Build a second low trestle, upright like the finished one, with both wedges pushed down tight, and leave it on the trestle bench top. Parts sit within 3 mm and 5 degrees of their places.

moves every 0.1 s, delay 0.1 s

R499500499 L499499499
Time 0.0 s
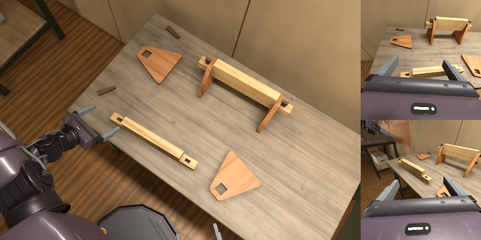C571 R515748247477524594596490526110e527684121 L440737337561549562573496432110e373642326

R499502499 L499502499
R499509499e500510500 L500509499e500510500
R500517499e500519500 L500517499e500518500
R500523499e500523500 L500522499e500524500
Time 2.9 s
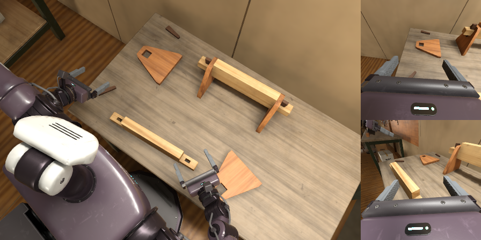C571 R511765308462524589590490542110e545700185 L422753384550549572583496445110e358659362

hold
hold
hold
hold
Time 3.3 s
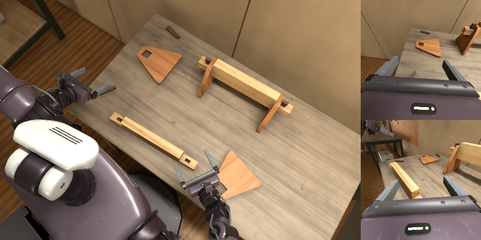C571 R511765308462524589590490542110e545701185 L422753385550549572583496445110e359659362

hold
hold
R512502501497499498460 L502502498500505501460
R525504504492498496460 L504505497500510502460
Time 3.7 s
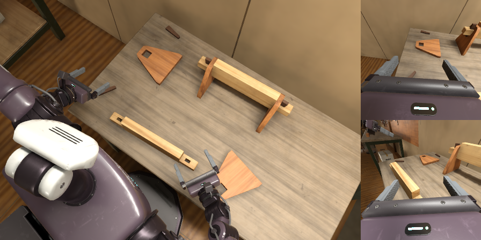C571 R511765308462524589590490542110e545701185 L422753384550549572583496445110e359659362

R534508503489497495460 L506508496500514503460
R536512499487496494460 L508509494500516504500
R535515493486495493460 L510509491499518504500
R530518487485495493462 L511509489499518504462
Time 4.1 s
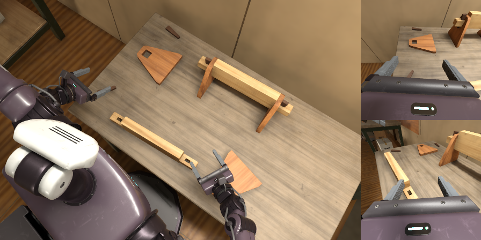C571 R525768309460540582588491547076e548698188 L425757383561551561571500430104e359655361

R524522482485495493500 L512509487500518504500
R519525477485495493500 L513509486500518504500
R513528471485495493500 L515509484499518503500
R507531465485495493500 L516509483499518503500
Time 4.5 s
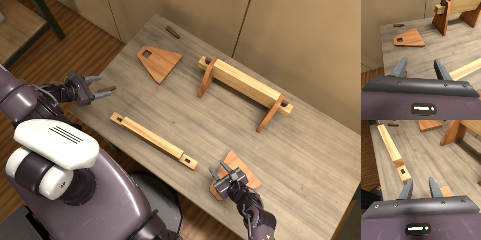C571 R536778302460562568583493556038e550697190 L431761378572556542549503413066e360652361

R502532462486496494500 L517509481500518504500
R498530462488496495500 L519509479500518504500
R496525468490496496500 L520509478499518504500
R496518476493497497500 L521509477499517504500
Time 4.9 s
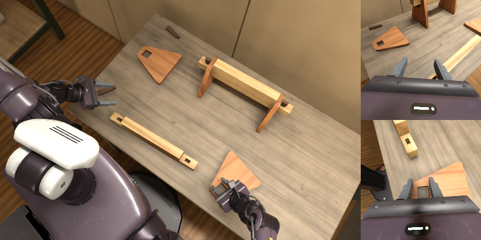C571 R538792286462577550578498562038e550696190 L439765370577560521523504403066e361653362

R497509487496499498500 L523509475500518504500
R498503496 L524509474500518504500
L525509473499518504500
L526509471499518504500
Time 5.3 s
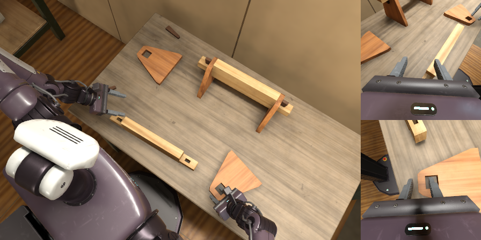C571 R537797280463582544577500564038e550696189 L448769361577564502499505400066e361657364

L527509469500518504500
L528509468500518504500
L529509467500517504500
L529509467500517504500
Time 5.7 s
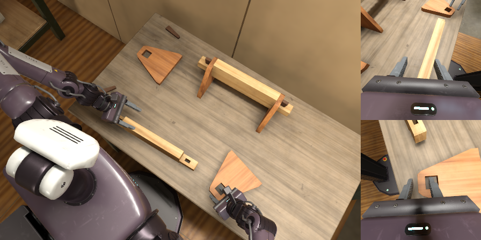C571 R537797280463582544577500564038e550696189 L462774346569569479468503405066e361671367

L524507472499514503500
L518505478499511502500
L509502487500506501500
L502500496
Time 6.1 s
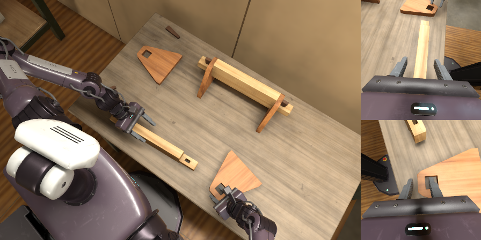C571 R537797280463582544577500564038e550696189 L473777334560571464449500414066e366691370

hold
hold
hold
hold
